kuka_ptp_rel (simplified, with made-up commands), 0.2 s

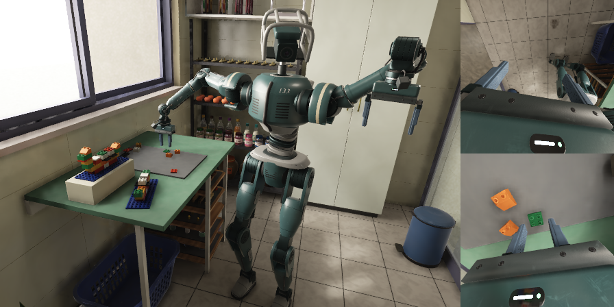R joints 76 119 -116 87 -79 52 -52, 97 -668 56, 0 0 -100, 25 -97 0, 44. L joints 10 128 -2 94 128 -97 2, 333 479 451, 0 0 -100, 0 -100 0, 110. Torso joints 466. Base. Camera 1275 559 679, -78 -51 -37, -56 83 4

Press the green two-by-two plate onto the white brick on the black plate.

R: PTP_REL {A1 0.03, A2 -0.11, A3 -0.28, A4 -0.01, A5 0.01, A6 -0.25, A7 0.05}
